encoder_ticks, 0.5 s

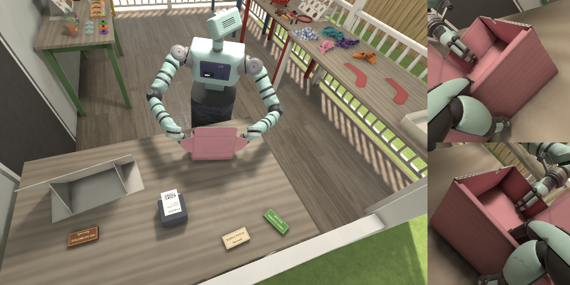R joints 69 33 -52 67 123 -86 -40, 552 -59 826, 0 1 -100, -19 98 1, 32, tips 13 15 105, 17 59 105, 3 59 105. L joints 43 44 -27 94 105 -90 -16, 507 173 815, 0 2 -100, -21 98 2, 6, tips 12 -38 104, 17 -55 104, 4 -56 104. Torso joints 205. Base. Camera 1263 76 1839, -61 -2 -79, -12 99 7
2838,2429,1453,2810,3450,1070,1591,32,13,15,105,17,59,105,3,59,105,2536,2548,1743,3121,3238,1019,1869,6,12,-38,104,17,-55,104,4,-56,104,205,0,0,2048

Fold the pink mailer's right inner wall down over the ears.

2835,2424,1452,2801,3442,1073,1585,26,13,21,105,18,61,106,4,60,105,2523,2547,1755,3116,3244,1028,1848,0,13,-47,100,17,-51,103,4,-56,105,204,0,0,2048
